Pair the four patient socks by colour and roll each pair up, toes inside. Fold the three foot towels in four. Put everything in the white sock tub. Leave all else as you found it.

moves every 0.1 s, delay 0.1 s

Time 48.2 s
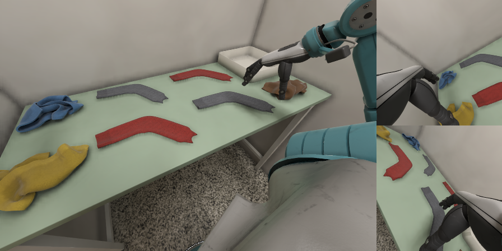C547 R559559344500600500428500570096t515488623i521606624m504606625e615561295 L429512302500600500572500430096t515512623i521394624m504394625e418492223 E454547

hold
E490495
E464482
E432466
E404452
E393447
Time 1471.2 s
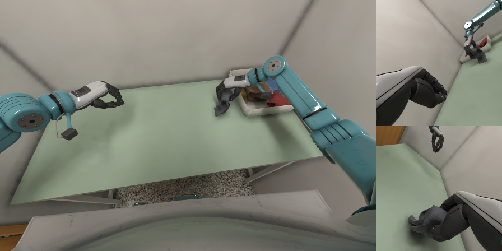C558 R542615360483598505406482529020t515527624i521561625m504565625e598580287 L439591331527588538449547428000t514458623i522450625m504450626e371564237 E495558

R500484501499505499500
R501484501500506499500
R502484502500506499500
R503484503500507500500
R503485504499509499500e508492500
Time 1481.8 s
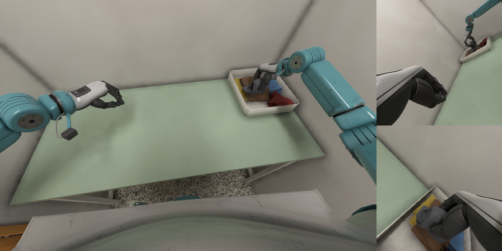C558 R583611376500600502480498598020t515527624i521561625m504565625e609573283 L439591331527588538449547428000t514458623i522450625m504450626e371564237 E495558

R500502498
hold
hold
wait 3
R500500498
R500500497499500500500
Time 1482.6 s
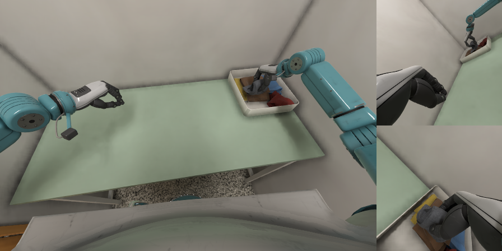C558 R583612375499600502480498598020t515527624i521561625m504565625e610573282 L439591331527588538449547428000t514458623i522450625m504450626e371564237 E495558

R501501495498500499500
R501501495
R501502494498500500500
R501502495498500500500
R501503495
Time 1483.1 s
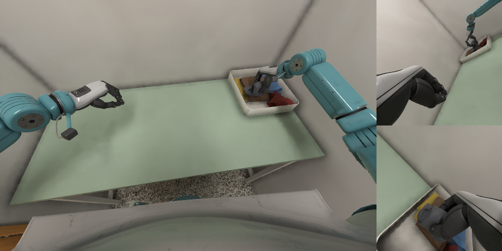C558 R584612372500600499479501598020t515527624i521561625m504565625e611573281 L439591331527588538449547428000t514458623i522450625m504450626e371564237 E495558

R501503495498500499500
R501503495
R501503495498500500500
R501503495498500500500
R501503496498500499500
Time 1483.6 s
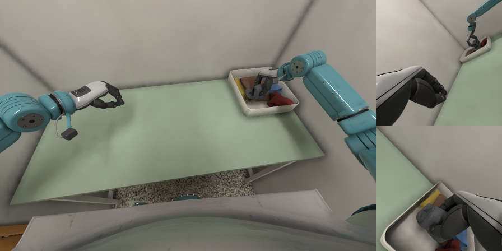C558 R584614369501600496480504598020t515527624i521561625m504565625e611573280 L439591331527588538449547428000t514458623i522450625m504450626e371564237 E495558

R501504496498500499500
R501504496498500500500
R500504496498500500500
R500504496
R500504496498500499500
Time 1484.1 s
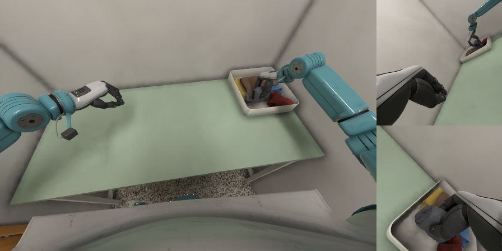C558 R584616367502600492480508598020t515527624i521561625m504565625e612573279 L439591331527588538449547428000t514458623i522450625m504450626e371564237 E495558

R501505497
R501505497498500500500
R501506497498500500500
R500505497498500500500
R500505498498500499500
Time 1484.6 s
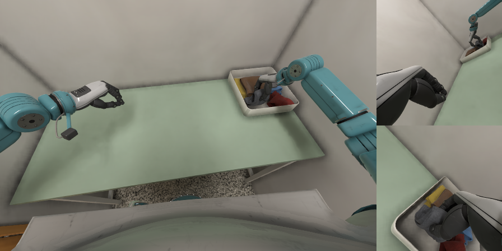C558 R585619365502599489480511597020t515527624i521561625m504565625e612574279 L439591331527588538449547428000t514458623i522450625m504450626e371564237 E495558

R500505499498500499500
R500506499498500500500
R500506499498500500500
R500506499
R500506499499500500500
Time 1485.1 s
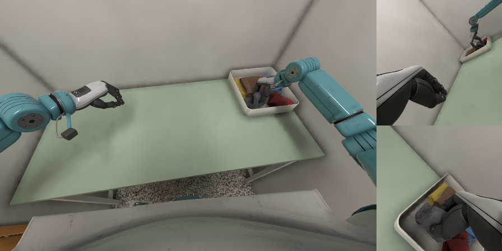C558 R585622365503599486480515597020t515527624i521561625m504565625e611574279 L439591331527588538449547428000t514458623i522450625m504450626e371564237 E495558

R500506499498500500500
R500506499
R500505500499500499500
R501505500
R500503500499500500500
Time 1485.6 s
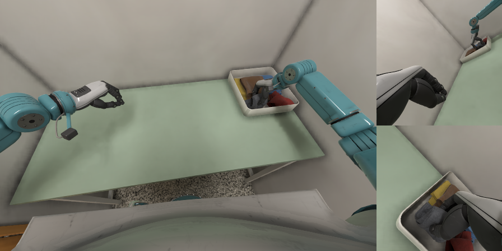C558 R585625364504599483480517596020t515527624i521561625m504565625e610575280 L439591331527588538449547428000t514458623i522450625m504450626e371564237 E495558

hold
hold
R500500500
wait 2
R500500501t500498501i500503501m500502501
R500501502t500493501i500510501m500508501
R500501503501500500500t500488500i500517500m500514500
R500500504t500488500i500516500m500513500
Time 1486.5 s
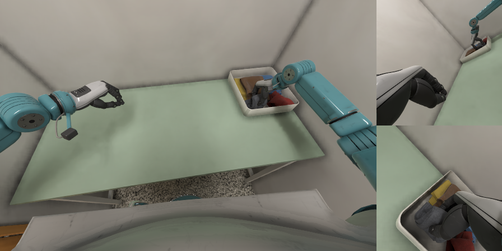C558 R585625364503598483480518596026t515525625i521565626m504568626e609575280 L439591331527588538449547428000t514458623i522450625m504450626e371564237 E495558

R500500503501500500500
R499500503
R499500503501500500500
R500500504
R500500503
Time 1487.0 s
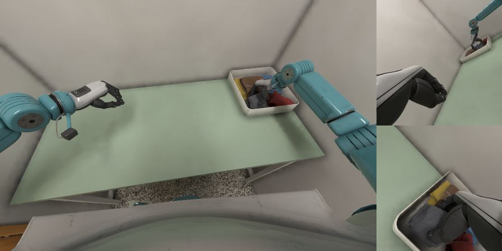C558 R585626366503599484480516597052t515513625i521580626m504580626e608575281 L439591331527588538449547428000t514458623i522450625m504450626e371564237 E495558

hold
hold
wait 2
R500499500501500500500
R500496499502500500500
R501493498504500501500
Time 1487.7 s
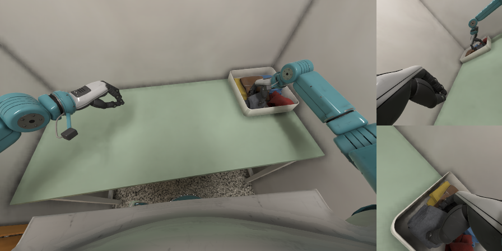C558 R585625367503599485480515597052t515513625i521580626m504580626e608575281 L439591331527588538449547428000t514458623i522450625m504450626e371564237 E495558

R501491497505500501500e511496491
R501489497505500501500
R500488497505500501500
R500487498505500501500
R501487498504500501500
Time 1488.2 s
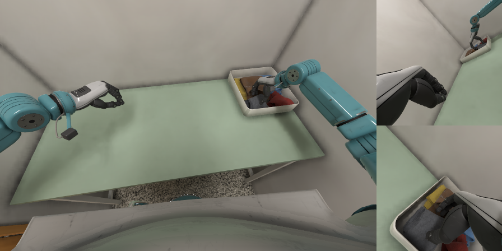C558 R585620366502600493480507598053t515513625i521581626m504581626e613574277 L439591331527588538449547428000t514458623i522450625m504450626e371564237 E495558

R500488498504500501500
R500488498504500501500
R500488498504500501500
R501487498504500501500
R501487498503500501500
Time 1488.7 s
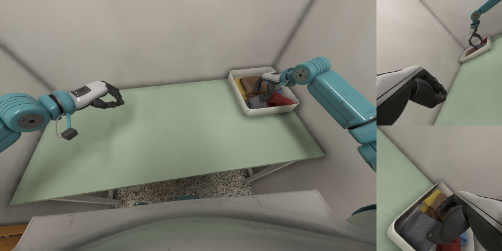C558 R585614365500600501480499598053t515513625i521581626m504581626e616572274 L439591331527588538449547428000t514458623i522450625m504450626e371564237 E495558

R501487498503499501500
R501488498503500501500
R501488498503500501500
R501489499503500501500
R501490499503500501500
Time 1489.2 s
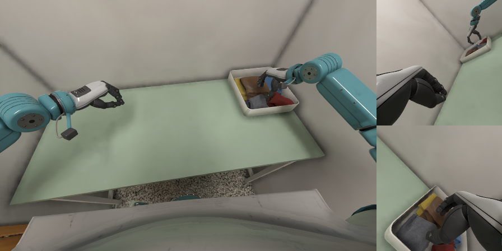C558 R585607364499600507479493598053t515513625i521581626m504581626e619570271 L439591331527588538449547428000t514458623i522450625m504450626e371564237 E495558

R500492499
R500494499501500500500
hold
hold
hold
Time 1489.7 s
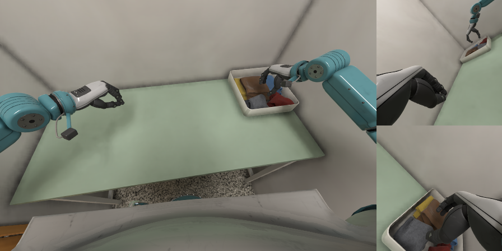C558 R586603364498599510479489597053t515513625i521581626m504581626e621569270 L439591331527588538449547428000t514458623i522450625m504450626e371564237 E495558

R500499500501500500500t500495500i500505500m500505500 Lt500503501i501497501m500496501
R500498500t500490500i500510500m500511500 Lt500524504i502477504m499479504
R500496500501500500500t500485500i500515500m500515500 Lt499547502i501454502m499459503
R499494500502500501500t500483499i500517499m500517499 Lt501548498i499452497m500452498
R499493499503500501500t500484498m500515499 L500500499i498468495
R499494499503500501500i500509498 Lm501483496
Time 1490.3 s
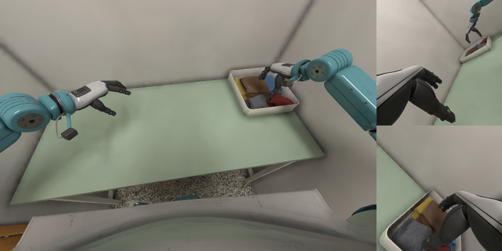C558 R585601364497599513480487597090t515495624i521600626m504599625e621569269 L439591331527588538449547428086t514504625i523402627m504404628e371564237 E495558

R500494499
R499493499502500500500 Lt501501500i499499500
R499492499503500500500
R500493499503500501500 L501500499t501500500
R500493500503500501500
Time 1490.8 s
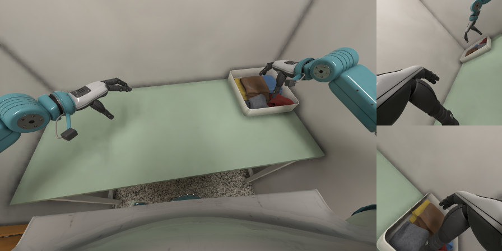C558 R585598364497598518480482596096t515487623i521606624m504606625e623568268 L439591330527588538449547428096t515512623i521394624m504394625e371563237 E495558

R499493500503500501500
R499493499503500501500
R499493499503500501500 L500499499
R499493499503500500500
R500493499503500500500
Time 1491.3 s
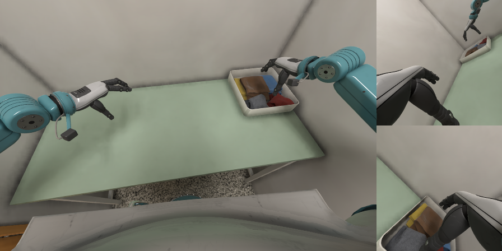C558 R584594364495597523480476595096t515487623i521606624m504606625e624567266 L440591330527588538449547428096t516512623i521394624m504394625e371563237 E495558

R500494499
R499495500502500501500
R499496500 L500500499
R500497500501500500500
hold
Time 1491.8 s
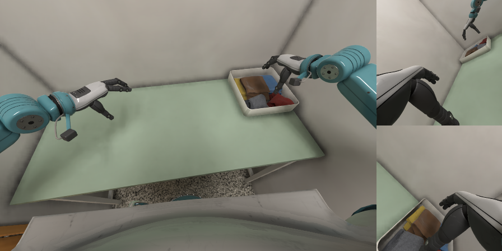C558 R584591363494596527480473594096t515487623i521606624m504606625e625566264 L440591330527588538449547428096t515512623i521394624m504394625e371563236 E495558

hold
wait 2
B495500500
B482500500
R500499498 B467500500
B454500500
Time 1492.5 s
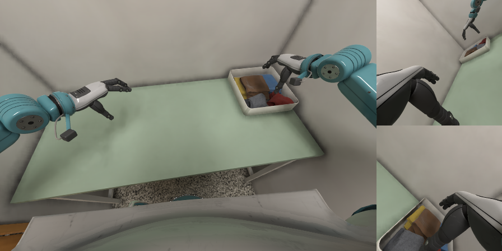C558 R585591362495596527480473594096t515487623i521606624m504606625e625566262 L440591328527589538449546428096t515512623i521394624m504394625e371563234 E495558

B447500500
B448500500
B455500500
B467500500
B483500500
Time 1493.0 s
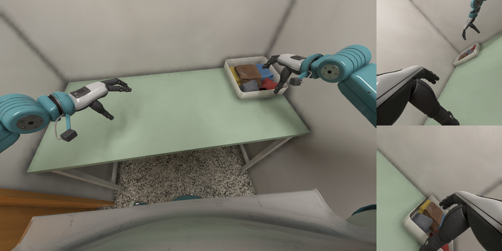C557 R585588361495596527481472594096t515487623i521606624m504606625e625563262 L440588328527588538448547429096t515512623i521394624m504394625e371561236 E495558

hold
L500502503
hold
hold
hold
